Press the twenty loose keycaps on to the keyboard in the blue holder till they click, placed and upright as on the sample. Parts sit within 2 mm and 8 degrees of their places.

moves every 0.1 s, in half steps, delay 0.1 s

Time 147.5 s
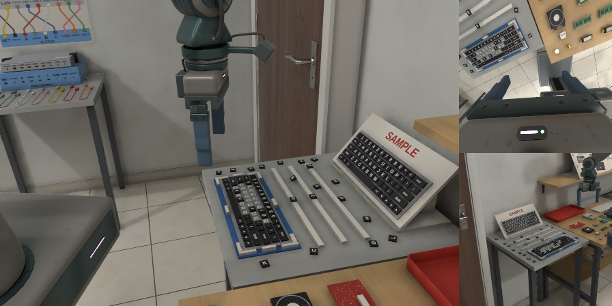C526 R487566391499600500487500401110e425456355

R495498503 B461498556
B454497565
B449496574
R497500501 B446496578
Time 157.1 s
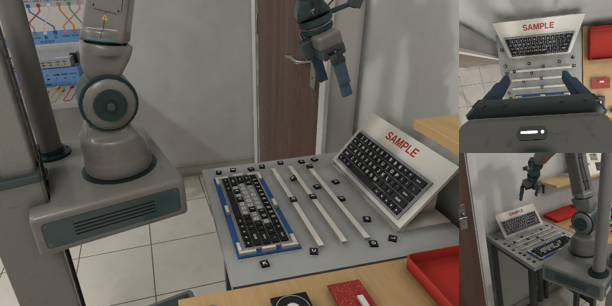C526 R555565451534594505517500401110e458470447

R500546500e498546499
R500544500e498546499
R500544500e498546499
R500546500e500546500
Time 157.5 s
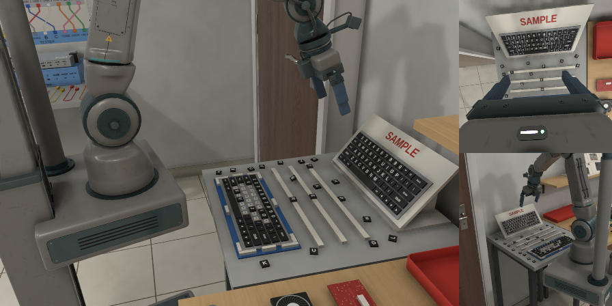C526 R555574451534594505517500401110e458477447

R500548500e500546500
R500548500e500546500
R498546499e498546499
R500544500e498546499
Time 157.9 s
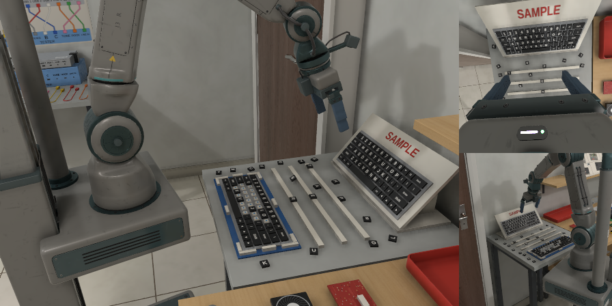C526 R555584451534594505517500401110e458488447

R500546500e500546500
R500546500e500546500
R500546500e500546500
R500544500e498546499
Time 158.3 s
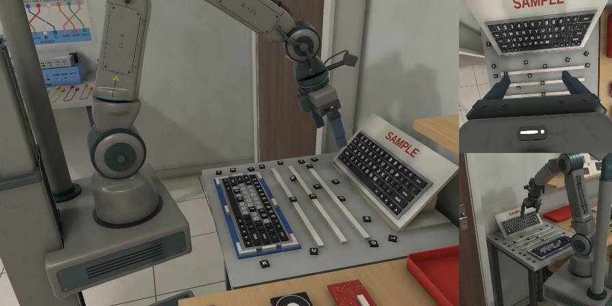C526 R555593451534594505517500401110e458496447

R500544500e498546499
R500542500e498546499
R500534500e494544498
R500522500e494532498
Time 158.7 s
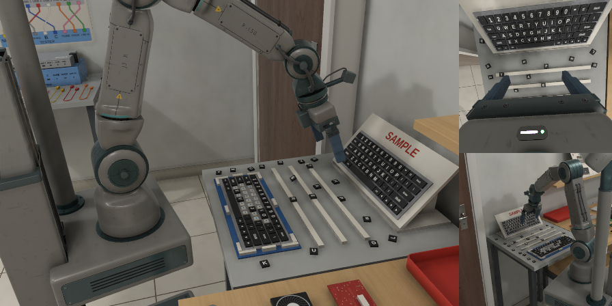C526 R555603451534594505517500401110e457507447

R500510500e496516499
Re499502502
hold
hold
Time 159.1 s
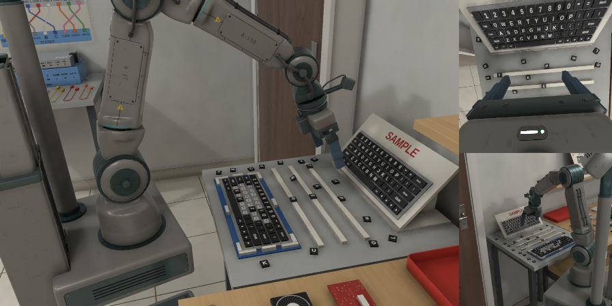C526 R555604451534594505517500401110e457509447

hold
R487526489498502512460
R473552479498504527460
R462578469495506541460
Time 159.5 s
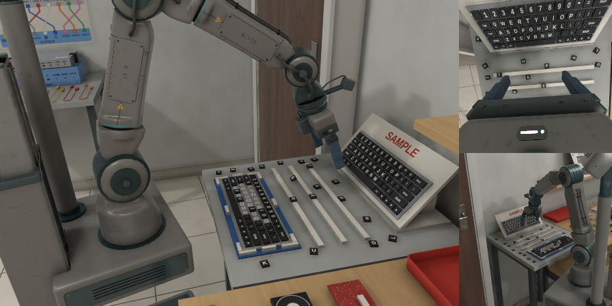C526 R554606451532595505517500401101e458509447

R458582468494506544460
R464568474495506536464
R478542483497504522500
R490518493499502510500
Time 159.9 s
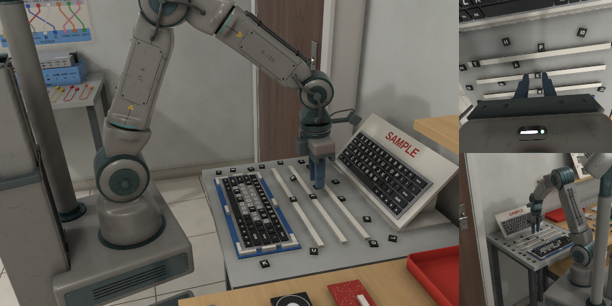C526 R546622445503600501512501401026e472515451

R495508496499500504500
hold
R500500500
hold
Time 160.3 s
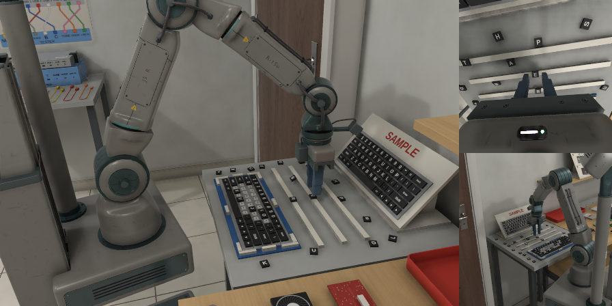C526 R545623444500600500512500401026e473515451

hold
hold
R498512499
R498524499
R498524499
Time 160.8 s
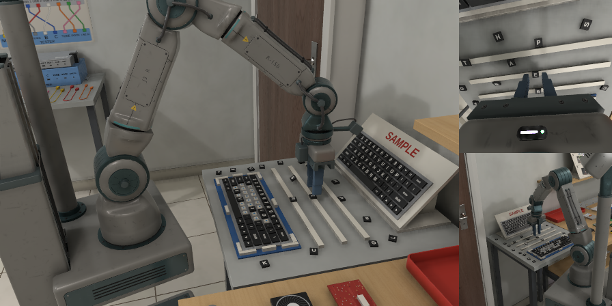C526 R545625444500600500512500401026e474515451

R500514500
R500506500498500499500
hold
hold
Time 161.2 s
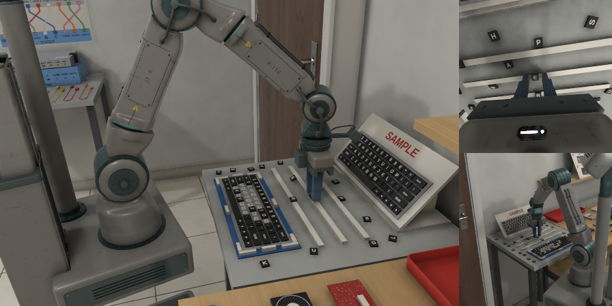C526 R545628444500600500512499401026e475516452

hold
R500500500500500500486
hold
hold
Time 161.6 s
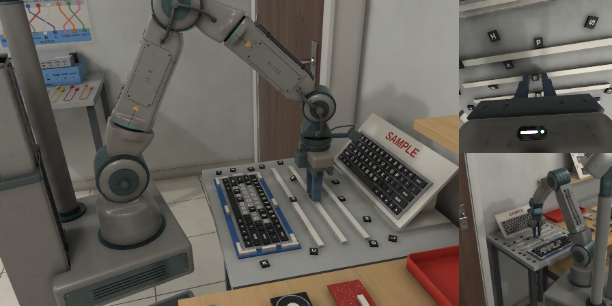C526 R545627444500600499512499401015e475516452

hold
hold
hold
R500490500
R495478503
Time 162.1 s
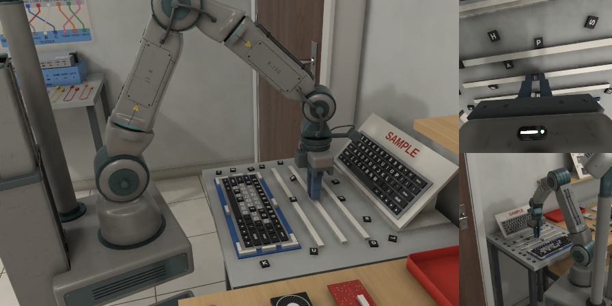C526 R545627444500600499512499401012e474516452

R470470509500498500500
R445474516
R454484513
R482494505
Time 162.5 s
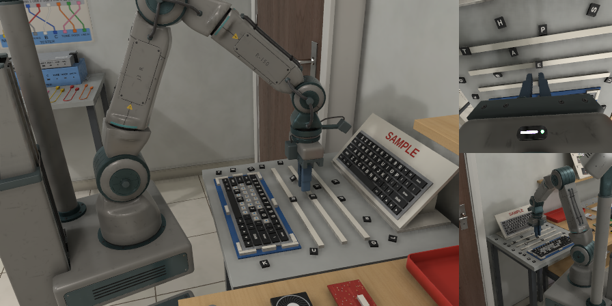C526 R537622446501600499513499401012e465512450

hold
hold
hold
R500490500500500500520
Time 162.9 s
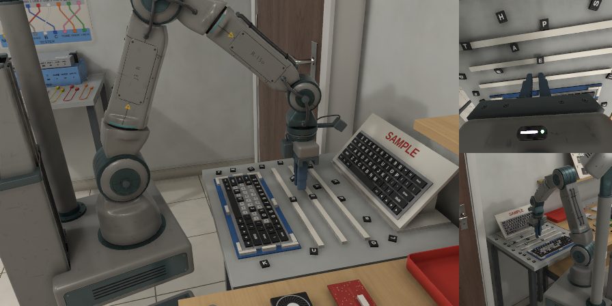C526 R537622446500600499513499401012e465512450

R500482500
R500484500
hold
hold
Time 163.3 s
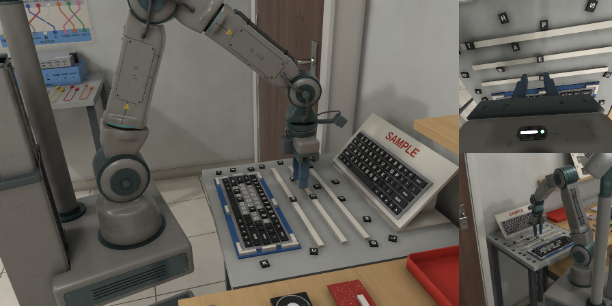C526 R537619446500600499513499401032e464511450

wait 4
R509504497500500500494
R521510492
R531516489500498500500
R535516490
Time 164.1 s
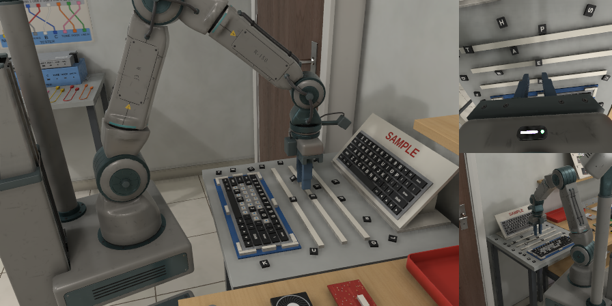C526 R541621445500600499513499401026e468513450

R528512492
R519508493
hold
hold
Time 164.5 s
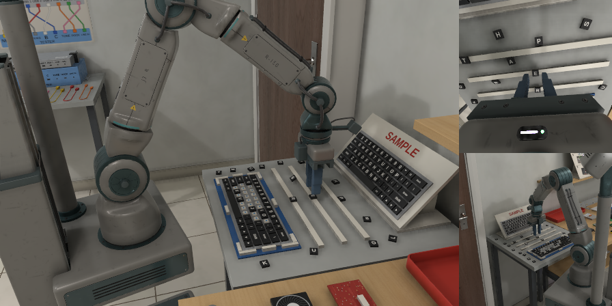C526 R545623444500600499513499401026e472515451

R500500500
hold
R500500500502500501500
hold
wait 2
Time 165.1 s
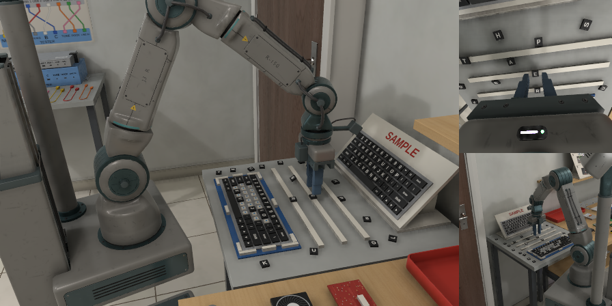C526 R545623444500600500513500401026e472515451

R500514500500498500500
R500526500
R500526500500498500500
R499516502
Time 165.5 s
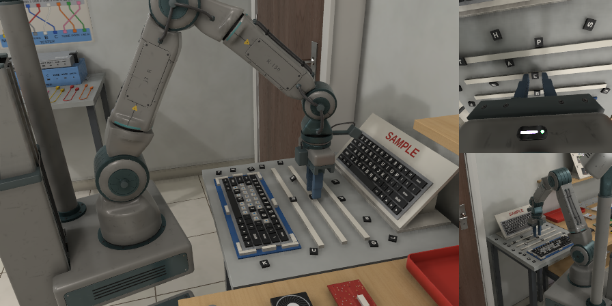C526 R545627444500600500514500401026e474516451

hold
hold
hold
R500500500500500500486
